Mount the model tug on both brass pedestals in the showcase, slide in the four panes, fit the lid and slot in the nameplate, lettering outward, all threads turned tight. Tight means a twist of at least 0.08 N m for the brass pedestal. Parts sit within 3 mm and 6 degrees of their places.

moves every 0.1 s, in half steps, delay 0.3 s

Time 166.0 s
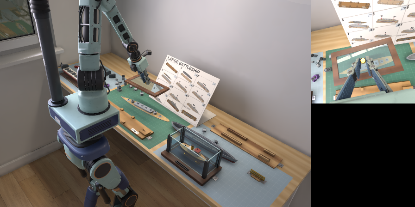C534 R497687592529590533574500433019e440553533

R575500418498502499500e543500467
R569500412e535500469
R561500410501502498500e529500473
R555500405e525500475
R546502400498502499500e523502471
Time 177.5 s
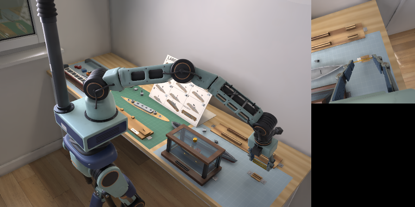C534 R624704455528592526569499428069e533613478

R393468491
R388482491
R387492490e450436509
R388498488e453446506
R388500488
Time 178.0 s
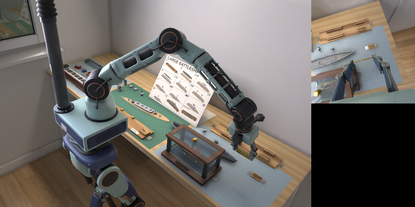C534 R599690454529592526569499427069e520586484

R387500490
R387500490
R388502493
R387504497
R390512505
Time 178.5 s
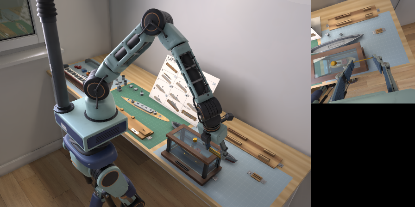C534 R569689452529592526569499427069e505570484

R393524512
R414550523
R441574532500498504500e524516490
R478582536e550532491
R507576536e557538493
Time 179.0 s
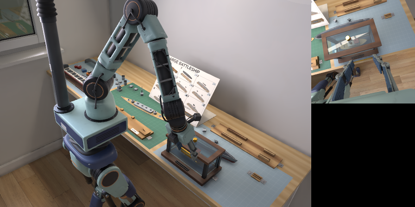C534 R539693454529592526569499427069e491560481

R523562533e550536496
R526546528
R516524516
R506508506
hold
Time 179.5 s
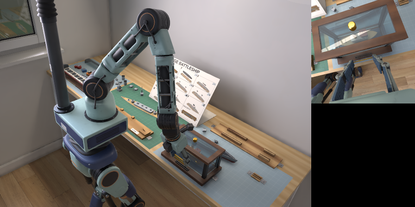C534 R538713463526593526569501428069e502568478

hold
hold
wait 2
R505514503499502497500
R509528505
R505522503
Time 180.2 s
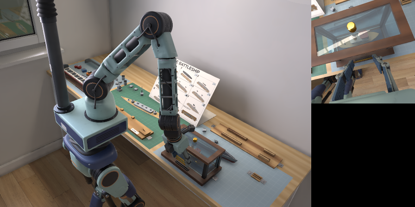C534 R539715464527593526569500428069e504570478

hold
hold
hold
hold
R500502500
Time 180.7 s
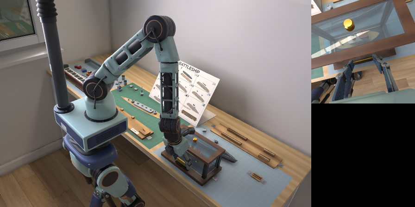C534 R541719465528593525569499427069e507573477

R502506501
R502510501
R500510500
R498510499
R500510500
R500508500
hold
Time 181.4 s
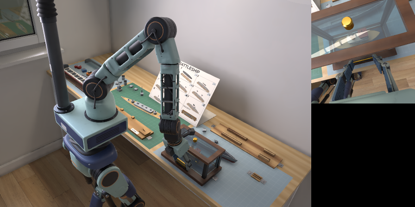C534 R541720465528593525569499427069e509574477

hold
R500500500500500500500
hold
hold
hold
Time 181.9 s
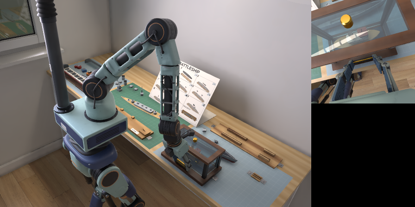C534 R541721465528592526569499427069e509575476

R500500500500500500513
hold
hold
hold
hold
hold
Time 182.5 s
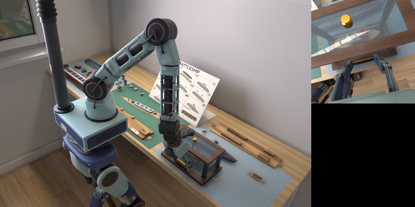C534 R541721465529592526569499427081e509575476

R494482494
R488462489
R485444485
R487432486
R487420486
R489414487
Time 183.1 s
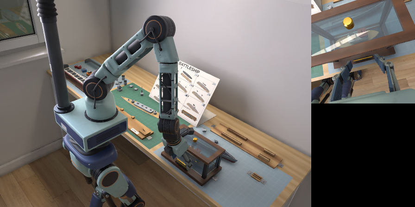C534 R539717464529592526569499427082e506572476

R491420488
R493434492
R497464496
hold
hold
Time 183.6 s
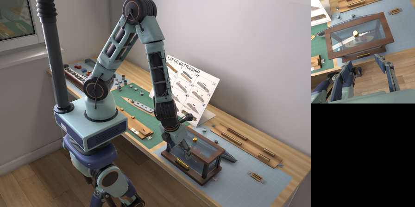C534 R536696460529592526569499427082e488559482

hold
hold
hold
hold
hold
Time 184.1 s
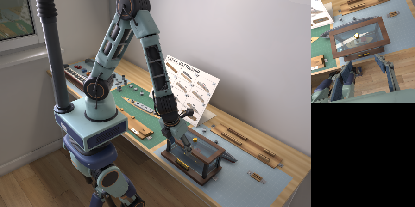C534 R535692460528592526569499427082e484557483

hold
hold
hold
hold
hold
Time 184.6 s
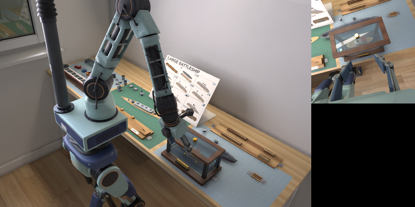C534 R535692460528592526569499427082e484557483

hold
hold
hold
hold
hold
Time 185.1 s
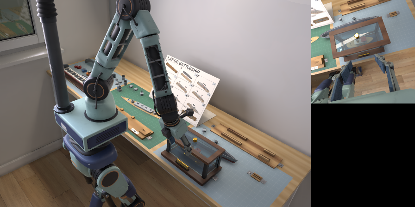C534 R535692460528592526569499427082e484557483

done
